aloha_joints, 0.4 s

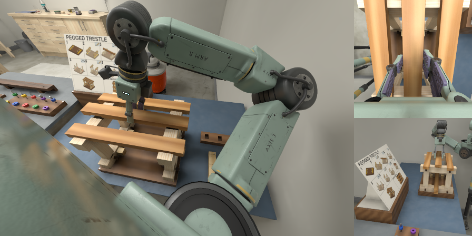R joints 14 108 -54 124 -56 92 9, 385 312 283, -10 25 -96, 93 36 0, 45. Torso joints 607. Base. Head 31 49. Camera 223 41 574, 56 34 -75, 52 -85 0
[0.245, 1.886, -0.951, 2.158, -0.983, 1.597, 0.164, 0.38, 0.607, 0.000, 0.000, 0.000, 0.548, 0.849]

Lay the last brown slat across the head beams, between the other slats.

[0.241, 1.882, -0.959, 2.159, -0.988, 1.593, 0.156, 0.28, 0.607, 0.000, 0.000, 0.000, 0.547, 0.849]
